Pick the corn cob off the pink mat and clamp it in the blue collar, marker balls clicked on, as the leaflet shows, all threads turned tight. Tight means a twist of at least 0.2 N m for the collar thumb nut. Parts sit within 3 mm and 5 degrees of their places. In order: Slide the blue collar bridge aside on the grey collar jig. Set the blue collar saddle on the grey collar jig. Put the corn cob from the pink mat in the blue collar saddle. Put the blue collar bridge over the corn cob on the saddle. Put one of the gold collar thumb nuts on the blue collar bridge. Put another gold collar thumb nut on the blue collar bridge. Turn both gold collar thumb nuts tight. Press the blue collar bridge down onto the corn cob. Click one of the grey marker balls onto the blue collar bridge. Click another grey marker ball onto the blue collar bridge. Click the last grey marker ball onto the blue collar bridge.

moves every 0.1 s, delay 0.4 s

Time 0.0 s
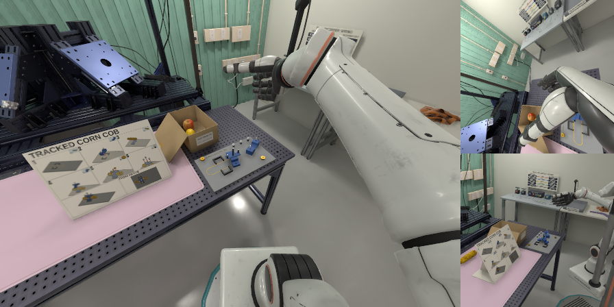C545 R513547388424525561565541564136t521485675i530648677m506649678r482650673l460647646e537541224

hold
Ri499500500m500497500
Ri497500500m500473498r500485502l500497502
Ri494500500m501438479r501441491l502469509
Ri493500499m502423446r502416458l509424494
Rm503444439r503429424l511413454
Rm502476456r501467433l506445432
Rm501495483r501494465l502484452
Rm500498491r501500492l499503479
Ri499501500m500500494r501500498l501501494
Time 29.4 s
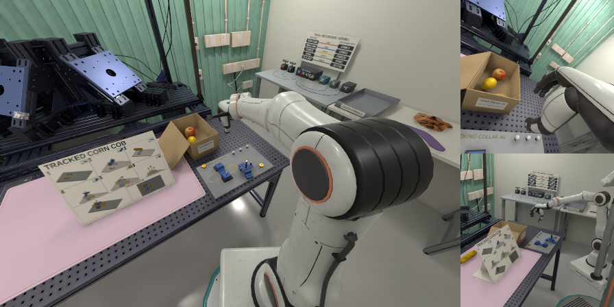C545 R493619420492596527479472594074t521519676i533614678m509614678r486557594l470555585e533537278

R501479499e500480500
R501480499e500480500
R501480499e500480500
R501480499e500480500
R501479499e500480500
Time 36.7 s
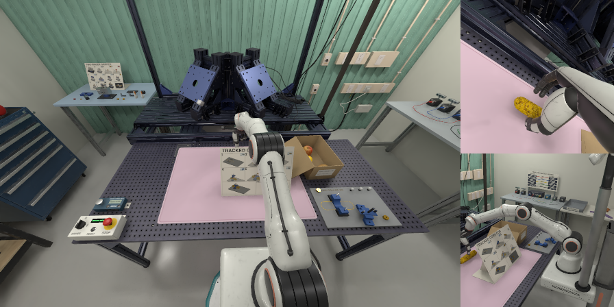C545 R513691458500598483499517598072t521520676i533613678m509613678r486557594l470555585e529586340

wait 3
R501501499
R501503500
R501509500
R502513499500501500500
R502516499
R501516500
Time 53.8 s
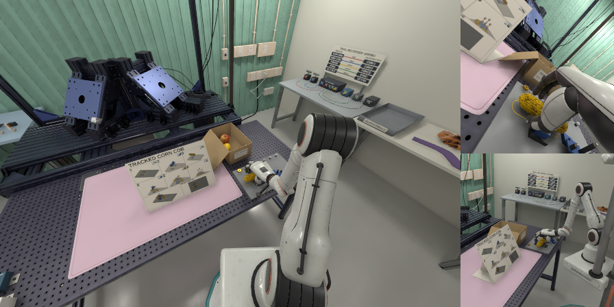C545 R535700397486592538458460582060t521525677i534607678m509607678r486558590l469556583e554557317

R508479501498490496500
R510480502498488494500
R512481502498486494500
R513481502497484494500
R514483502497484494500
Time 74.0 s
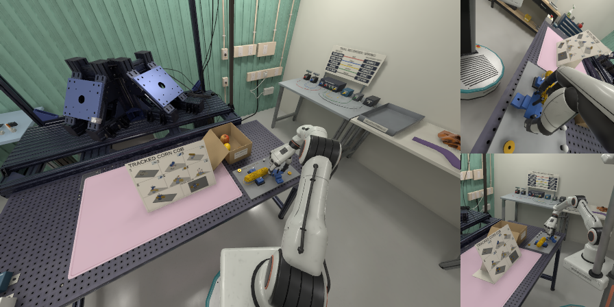C545 R576696402500600499406500467051t522517677i522616678m509564590r486560580l469559572e569586334

R479483499499497500500
R472488499499497500500
R466492499499496501500
R462496499500496501500
R462500499500496501500
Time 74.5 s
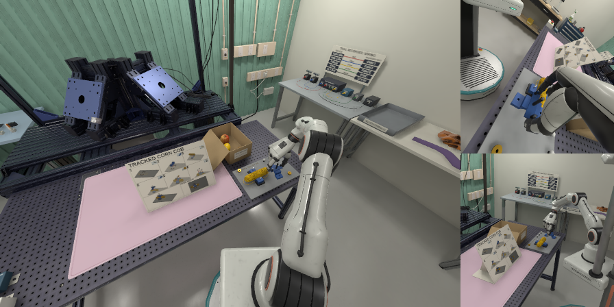C545 R571684403501600500407500463052t522517677i522616678m509564589r485560580l469559572e566580332

R466501499500497500500
R472502499500498500500
R479502499500498501500
R486502499
R492502499
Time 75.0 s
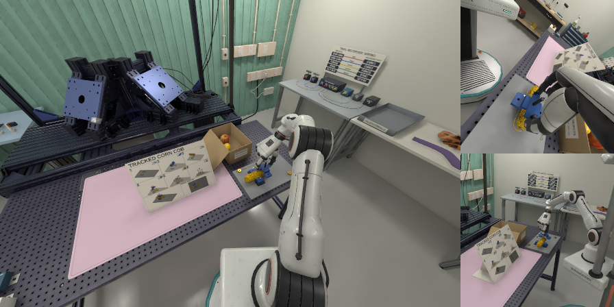C545 R552682403500600499410500456052t522517677i522616678m509564589r485560580l469559572e557575332

R496502499
hold
hold
hold
R501499499
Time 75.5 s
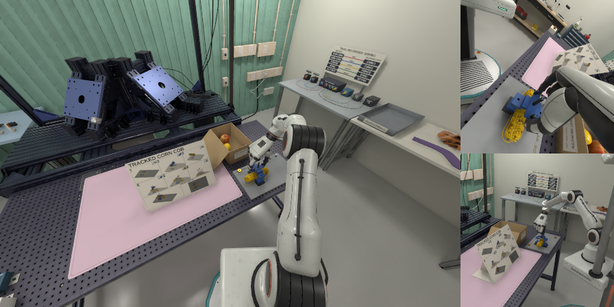C545 R543684403500600499411500454052t522517677i522616678m509564589r485560580l469559572e552574332

R501500499499499501500
R501502498
R500504498
R500504499
R500504499
R500505499
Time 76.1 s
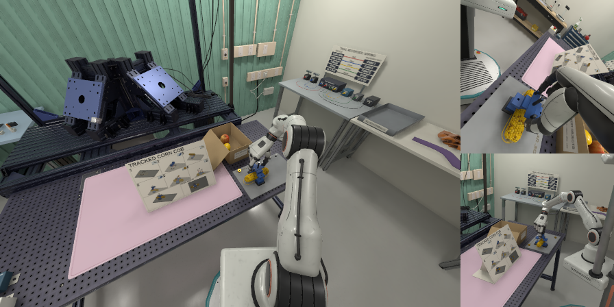C545 R543684403499600498411499454052t522517677i522616678m509564589r485560580l469559572e552575333

R500505499
R500504499
R500504499
R500505499
R500505499
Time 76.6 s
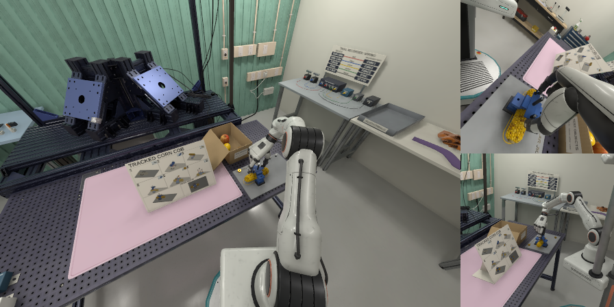C545 R543687403499600498412498453052t522517677i522616678m509564589r485560580l469559572e553577334

R500504499
R500504499
R500503499
R500502499
hold
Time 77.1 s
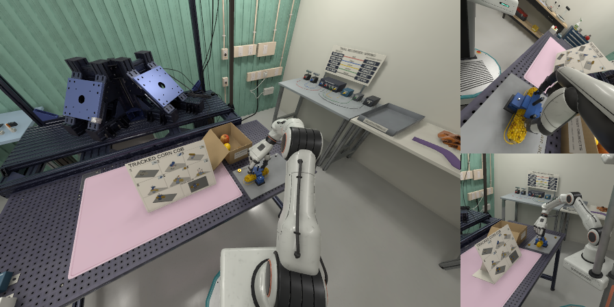C545 R543690403499600498411498454052t522517677i522616678m509564589r485560580l469559572e553578335

R500499499
hold
hold
hold
hold
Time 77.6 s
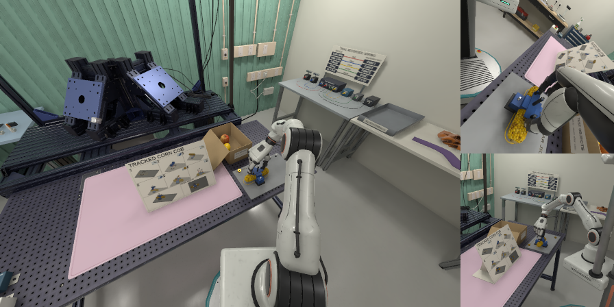C545 R544692403500600498412499453052t522517677i522616678m509564589r485560580l469559572e553579335

hold
Rt501521498i501480498r500501499
Rt500508500i500492500
Rt500499500i500501500r500499500
Rt500499500r500499500
Rt500498500i500502500
Rt500498500i500502500
Rt500495500i500505500m500499502r500500501l500499501
Rt500490500i500509500m500499507r500500505l501498505
